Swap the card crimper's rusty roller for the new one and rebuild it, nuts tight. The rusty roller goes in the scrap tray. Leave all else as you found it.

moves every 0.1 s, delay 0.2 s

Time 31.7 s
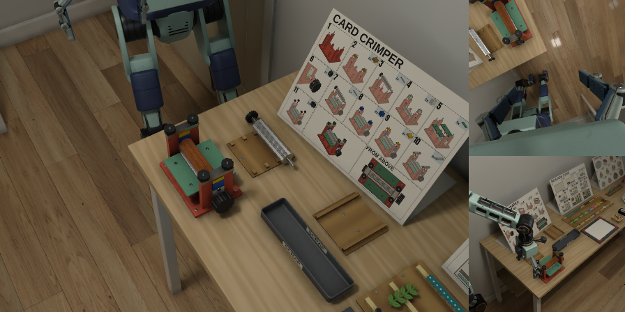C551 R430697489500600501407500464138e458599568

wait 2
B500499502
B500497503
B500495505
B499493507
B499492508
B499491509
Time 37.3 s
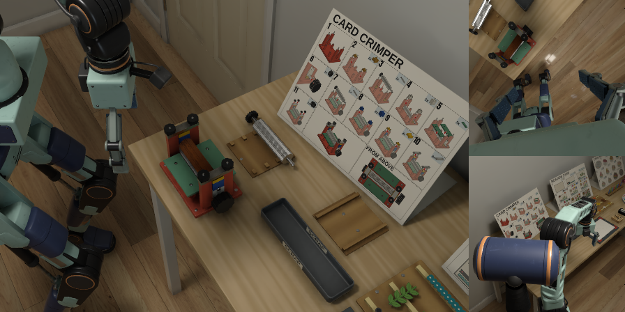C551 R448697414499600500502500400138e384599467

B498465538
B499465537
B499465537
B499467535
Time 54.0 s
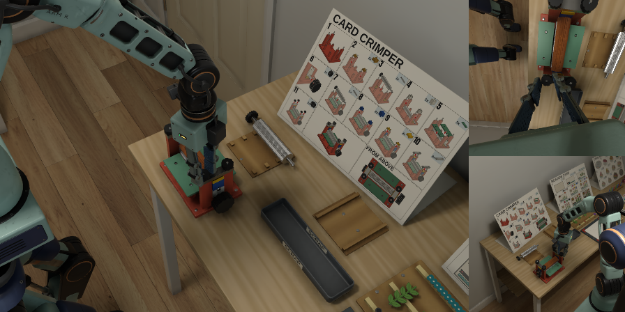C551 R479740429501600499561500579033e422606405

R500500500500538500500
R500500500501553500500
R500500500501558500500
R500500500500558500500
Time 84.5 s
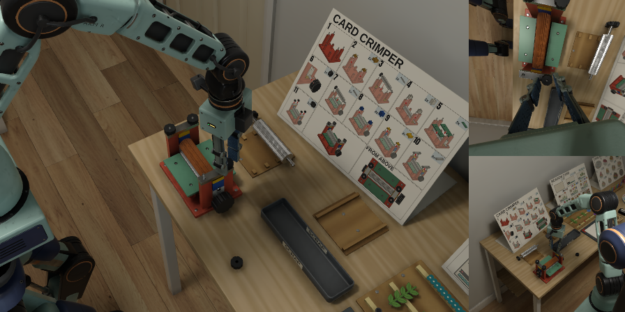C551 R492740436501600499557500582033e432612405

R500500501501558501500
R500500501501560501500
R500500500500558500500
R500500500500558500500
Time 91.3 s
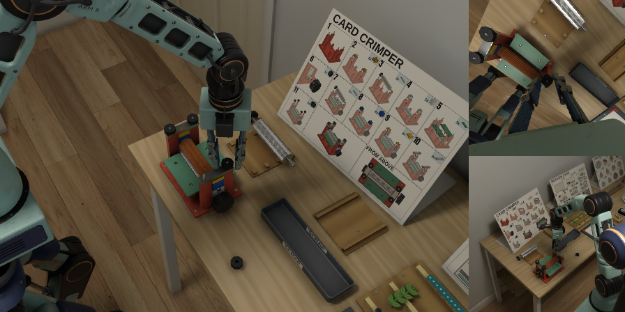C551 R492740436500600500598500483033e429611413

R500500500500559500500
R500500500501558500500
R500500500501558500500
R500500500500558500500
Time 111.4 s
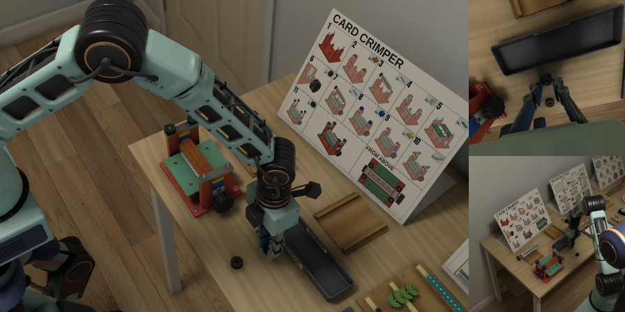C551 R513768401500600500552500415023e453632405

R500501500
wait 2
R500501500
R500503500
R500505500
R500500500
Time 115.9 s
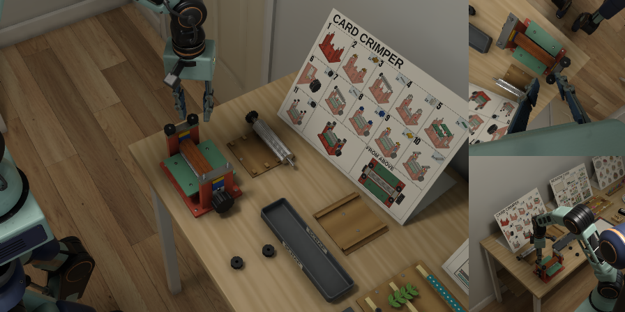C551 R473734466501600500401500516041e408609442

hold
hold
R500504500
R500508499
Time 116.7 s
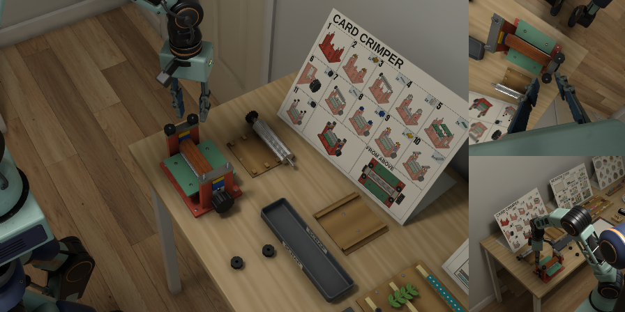C551 R472737468500600500403500524041e409611444

R500502500
hold
R500500500500500500460
hold
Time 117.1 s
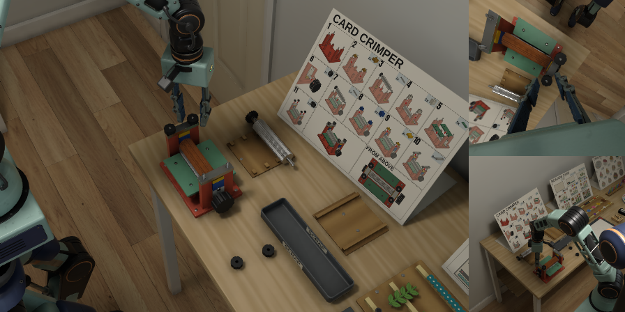C551 R472740468500600500403500524041e410612445

hold
hold
hold
hold
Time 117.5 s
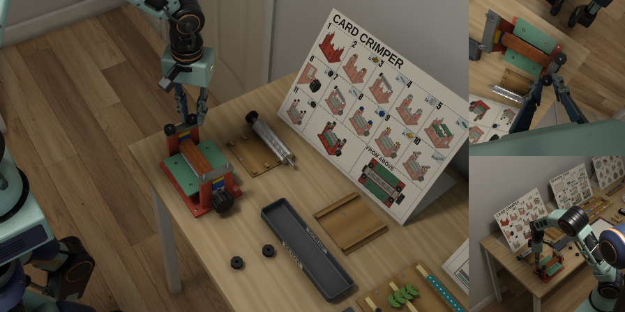C551 R472740468500600500403500524024e410612445

hold
hold
R500500499500476500500
R500500499500451500500
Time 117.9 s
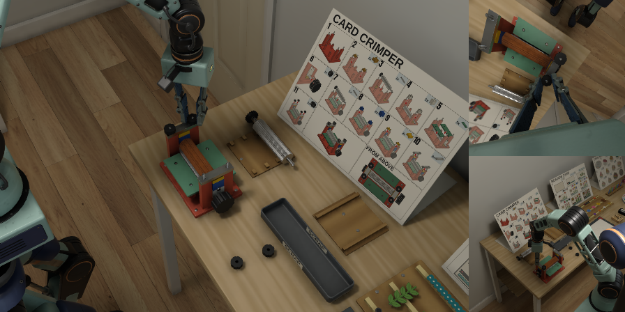C551 R472740468500600500403500524023e410612445

R500500499500443499500
R500499499500444499500
R500499499500444499500
R500499499500442499500
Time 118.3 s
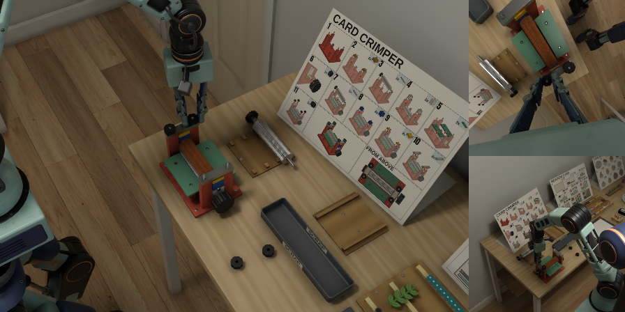C551 R472740468499600500406500466023e413611441

R500499499500442499500
R500499499500443499500
R500499499500443499500
R500499499500444499500
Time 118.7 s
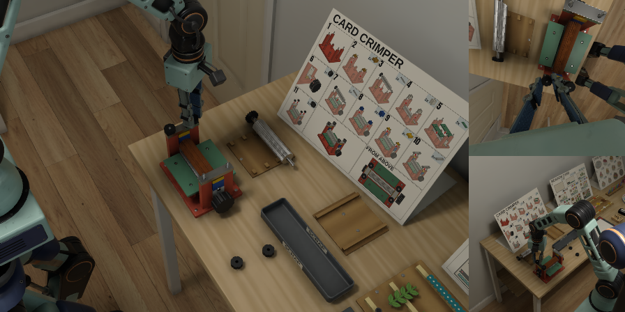C551 R472740468499600500465500406023e416610436

R501499499500443499500
R501499499500444499500
R501499499500444499500
R501499499499443499500
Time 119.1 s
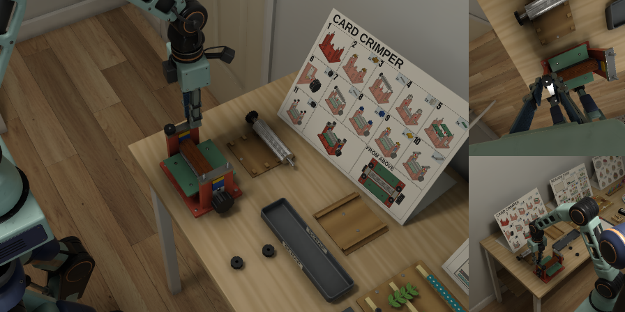C551 R472740468499600500550500413023e420610431

R500499499499443499500
R500499499499443499500
R500499499499443499500
R500499499500443499500
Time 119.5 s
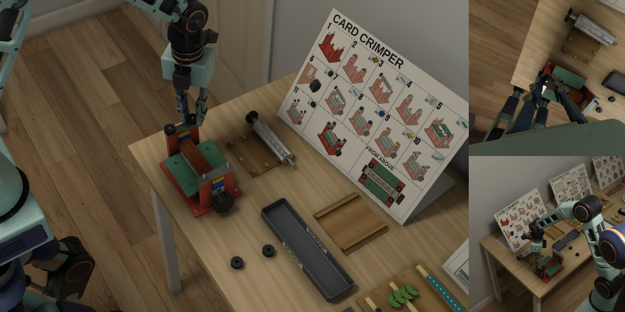C551 R472740468499600500598501481023e423610426

R500499499500443499500
R500500499500442499500
R500500499500443499500
R500500499500448499500
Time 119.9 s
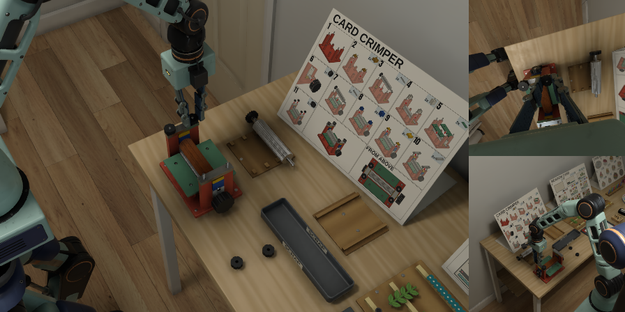C551 R472740468499600500577501563023e427611421

R500500499500467499500
hold
hold
hold
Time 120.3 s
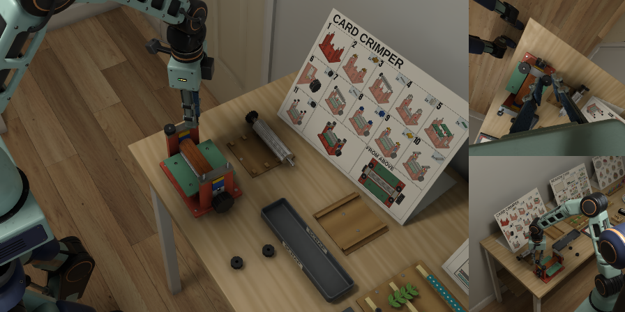C551 R472740468500600500517500599023e431612416

R500500499500500499510
R500500499500500500509
R500500499
hold
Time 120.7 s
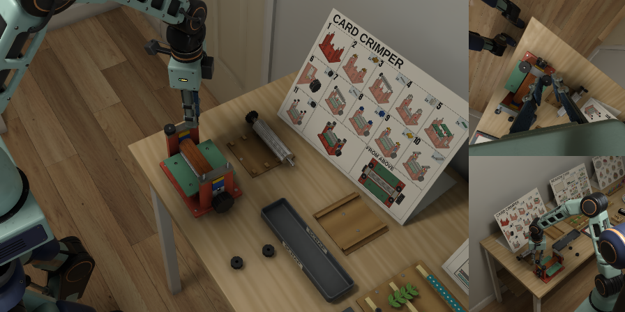C551 R472740468500600500515500599026e431612416

R500500500500514500500
R500500500501537500500
R500500501501553500500
R499499501500558500500
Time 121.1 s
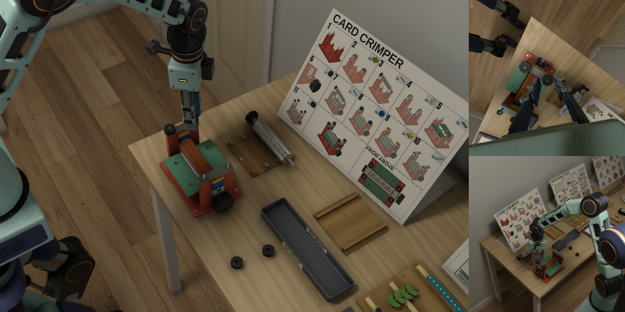C551 R472740467500600500524500597033e430612416

R500499501500560500500
R500500500500558500500
R500500500500558500500
R500500500500558500500
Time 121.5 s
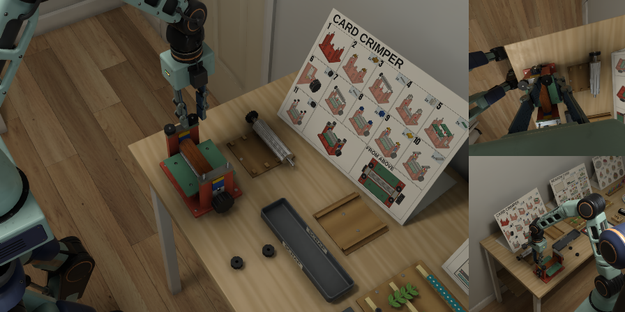C551 R472740468500600500589500546032e426610422

R500500500501558500500
R500500500501559500500
R500500500500559501500
R500500501500559501500
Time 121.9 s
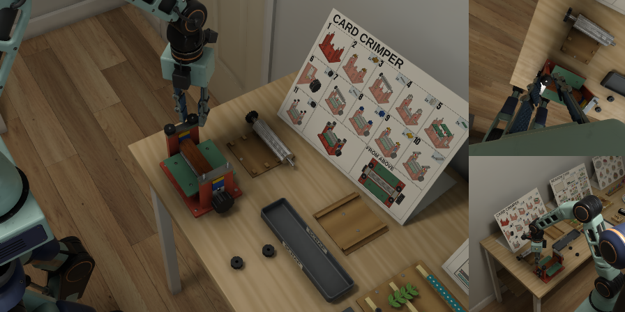C551 R472740468500600500592500460033e422610427

R500500500501558500500
R499500500501559500500
R499500500500558501500
R500501500500559501500
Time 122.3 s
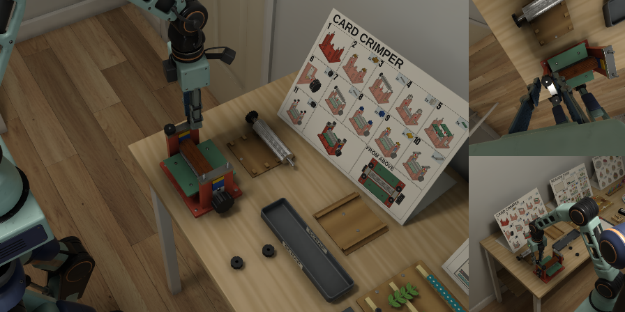C551 R472740468500600500525500403033e418610432

R500500500500558500500
R500500500500558500500
R500500500501559500500
R500500500501559500500
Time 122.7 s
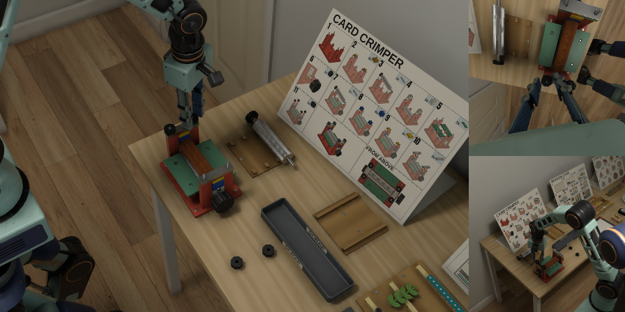C551 R472740468500600500441500420033e415610437

R500500500500558501500
R500500501500557501500
R500500500500559500500
R500500500500559500500
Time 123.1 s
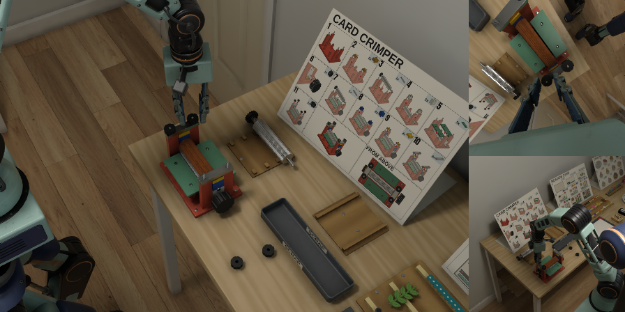C551 R472740468500600501400500496033e411611443

R500501500500545500467
R500501500500522500500
hold
hold
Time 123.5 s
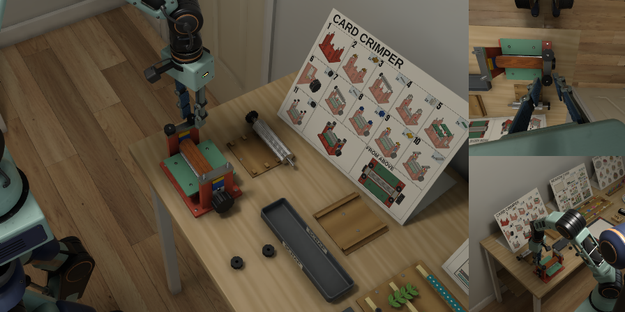C551 R472740468501600500429500570032e407613449

hold
hold
R500500500500486500500
R500499500500462500500
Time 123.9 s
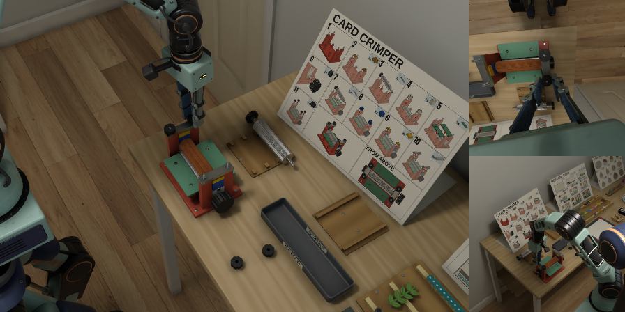C551 R472740468501600500433500574024e407613449

R500499500500446500500
R500499500499443500500
R500499500499443499500
R500499500500440499500
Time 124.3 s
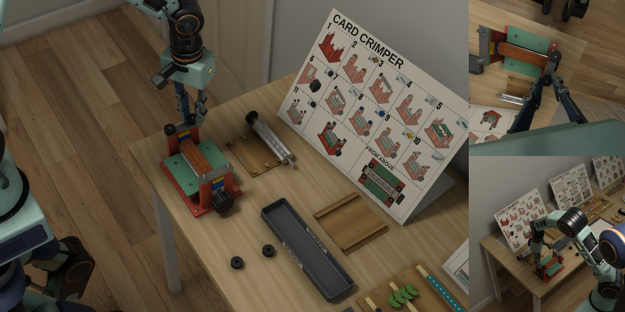C551 R472740468500600501405500533024e409612446

R500499500500441499500
R500499500500441499500
R500499500500441499500
R500499500501442499500
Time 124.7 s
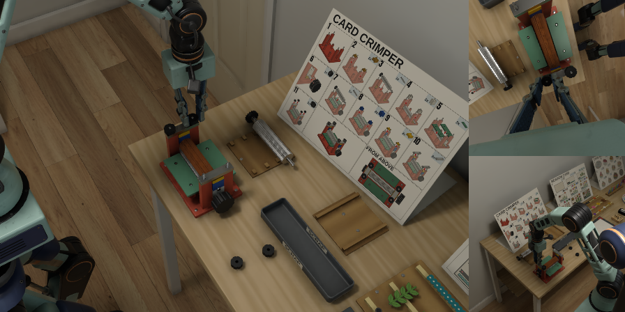C551 R472740468499600500415499447024e413611440

R500499500501443499500
R500499500500441499500
R500499500500441500500
R500499500500442500500
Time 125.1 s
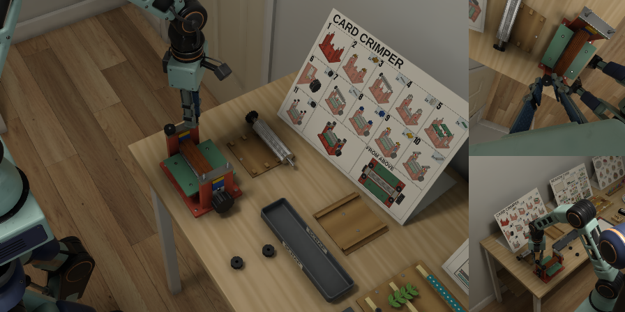C551 R472740468499600499488499401024e417610435

R500499500500442500500
R500499500500442500500
R500499500500440499500
R500499500500442499500
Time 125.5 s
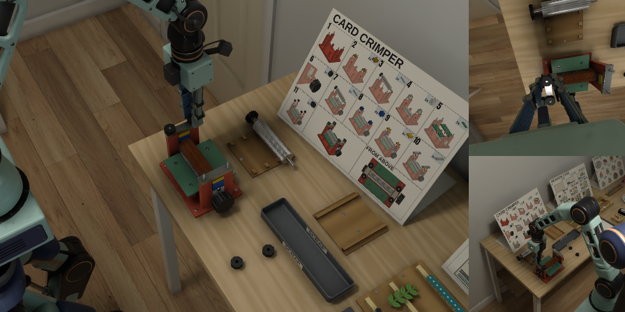C551 R472740468500600500570500428024e421610429

R500499500499443499500
R500499500499441499500
R500499500500441499500
R500499500500442499500
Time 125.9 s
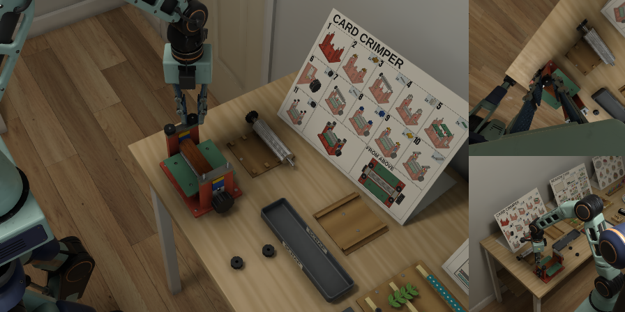C551 R472740468499600500599501510024e424610424

R500499500500442499500
R500499500500441499500
R500499500500456499500
R500499500500479500500
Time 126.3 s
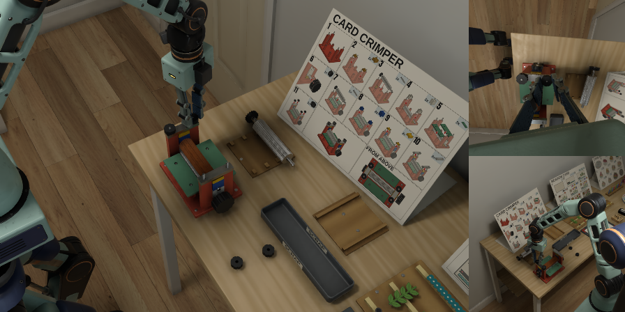C551 R472740468500600499553501585024e428611419

hold
hold
R500499499500500500510
R500499499500500500509
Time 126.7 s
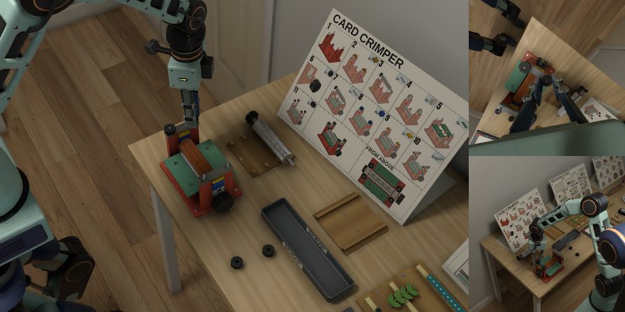C551 R472740468500600500516500599024e430612416

hold
hold
R500501500500504500500
R500501500500525500500
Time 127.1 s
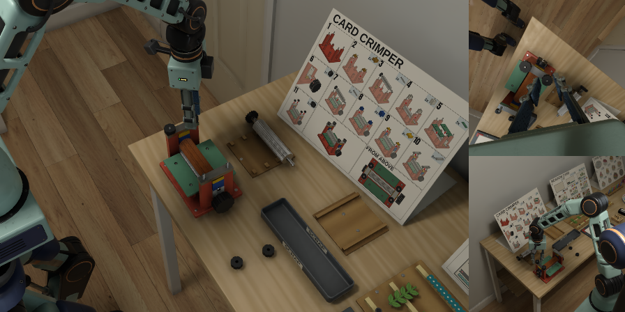C551 R472740468500600500515500599033e430612416

R500500501501547500500
R500499501501557500500
R500499500500559500500
R500500500500558500500
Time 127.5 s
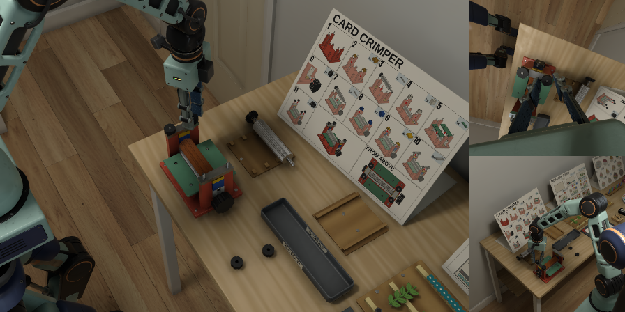C551 R472740468500600500550500587033e428611418

R500500500501557500500
R500500500501559501500
R500500500500559501500
R500500500500558500500
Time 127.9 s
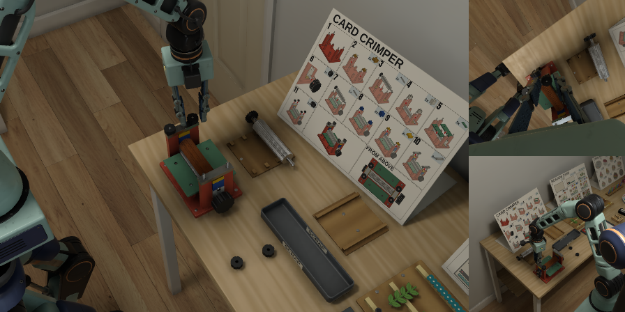C551 R472740468501600500599500515033e424610424

R500500500500559500500
R499500500500557501500
R500500500501559501500
R500500500501558500500
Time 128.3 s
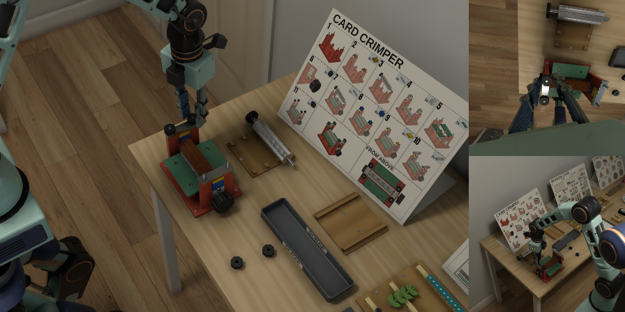C551 R472740468500600500573500432033e421610429

R500500500500557500500
R500500500500558501500
R500500500500559501500
R500500500500558500500
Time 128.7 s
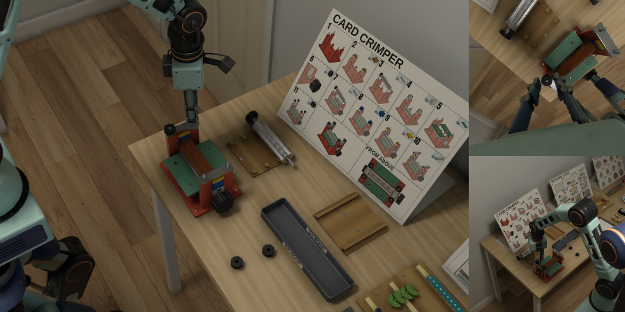C551 R472740468500600500493500400033e417610434

R500500500500559500500
R500501500500558500500
R500501500500557500500
R499500500500558501500
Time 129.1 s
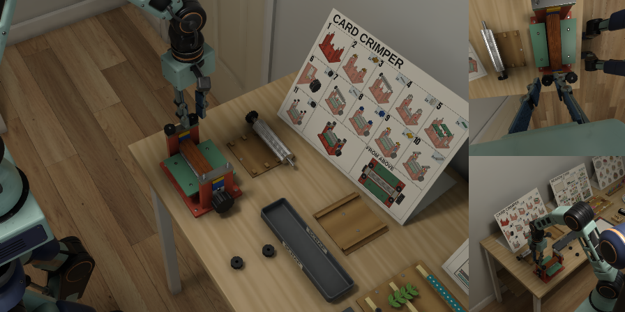C551 R472740468500600500417500445033e413610439

R499500500501559501500
R500500500500557500500
R500500500500555500467
R500500500500534500500
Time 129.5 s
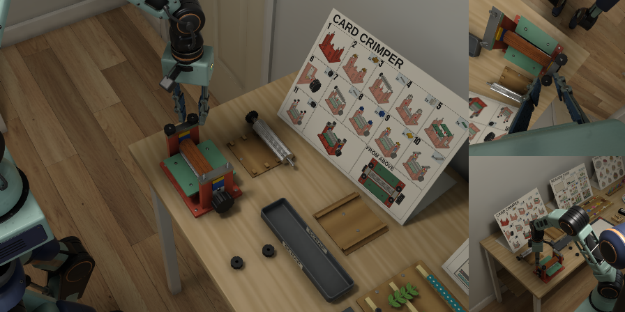C551 R472740468500600501404499529033e409612445

R500500500500511500500
R500500500500501500500
hold
hold
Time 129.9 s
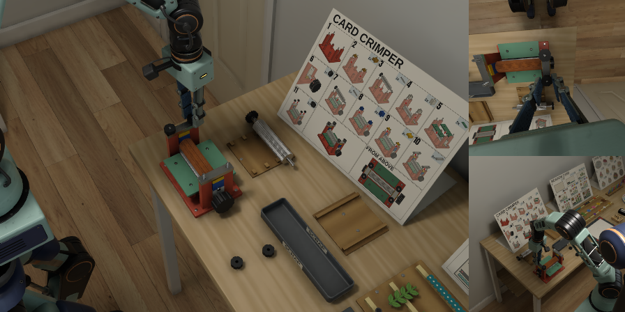C551 R472740468500600501432500574025e407613449

R500500500500496500500
R500500500500475500500
R500500500499453500500
R500500500499444499500
